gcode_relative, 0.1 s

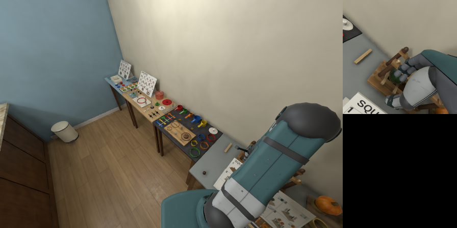R 351 -364 300, -2 0 -100, 62 -78 -1, 43, tips 15 18 125, 24 76 126, 7 76 126. Base. Camera 23 167 1033, 73 -6 -68, -8 -100 0

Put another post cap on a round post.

G91 G1 X6.5 Y21.3 Z-7.1 A0.3 B0.0 C2.3 S42.9
